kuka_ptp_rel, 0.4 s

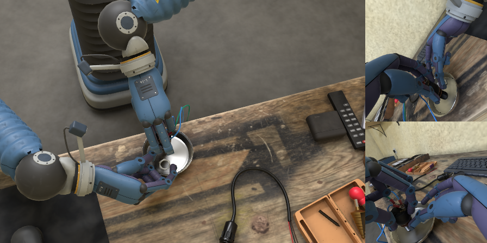R joints 84 28 -63 62 125 -56 11, 945 -44 948, -39 80 -45, 89 45 3, 24, tips 16 13 144, 15 70 142, 6 34 81, -9 32 70. L joints 119 16 -108 87 57 -73 77, 904 -37 971, 24 19 -95, -97 0 -25, 28, tips 13 -24 145, 24 -64 142, 5 -69 143, -9 -36 57. Torso joints 230. Camera 1210 -129 1658, -42 19 -89, 31 95 6

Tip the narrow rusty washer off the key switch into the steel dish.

R: PTP_REL {A1 -0.14, A2 0.09, A3 0.24, A4 -0.34, A5 0.07, A6 -0.38, A7 -0.39}
R: GRIP(23.0)
R: SET_thumb({thumb_x -2.2, thumb_y -0.2, thumb_z -0.9})
L: GRIP(12.3)
